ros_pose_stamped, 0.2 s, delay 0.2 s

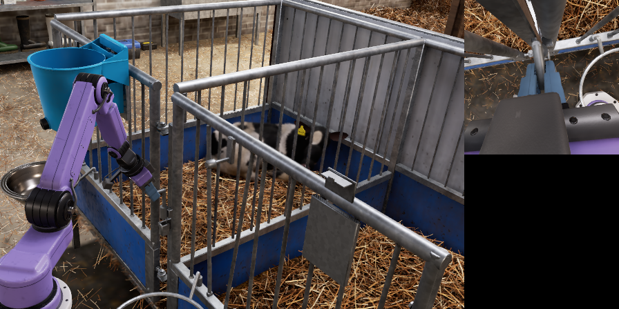R 478 352 892, 50 -1 -87, 0 -100 1, 12. Camera -174 -820 1725, 56 69 -46, 80 -60 7
pose: {position: {x: 0.4778, y: 0.3520, z: 0.8921}, orientation: {x: 0.966, y: 0.000, z: 0.258, w: 0.003}}
gripper: {position: 0.0123}

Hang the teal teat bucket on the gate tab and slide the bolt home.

pose: {position: {x: 0.4777, y: 0.3540, z: 0.8743}, orientation: {x: 0.966, y: -0.001, z: 0.259, w: 0.002}}
gripper: {position: 0.0002}
